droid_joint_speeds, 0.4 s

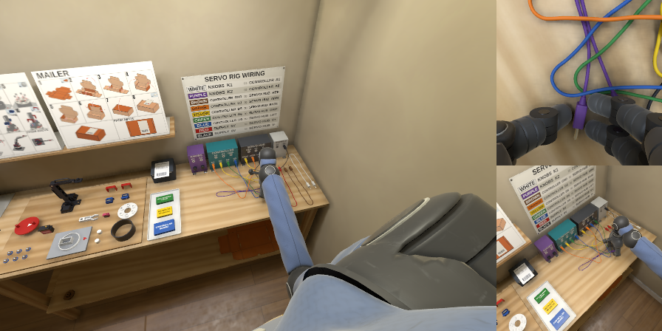R joints 10 7 21 94 11 -105 18, 673 -518 22, 1 -1 -100, 65 -76 1, 14, tips 0 -19 176, 15 18 177, -15 17 178. Torso joints 926. Base. Head -34 45. Camera 123 -52 944, 59 -39 -71, -55 -83 0

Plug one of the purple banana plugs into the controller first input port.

[0.00, 0.01, -0.01, -0.01, 0.05, 0.00, 0.08, 0.87, 0.000, 0.000, 0.000, 0.000, 0.004, 0.001, 0.000, 0.000, 0.000, 0.000, 0.000, 0.000, 0.000, 0.00, 0.00]
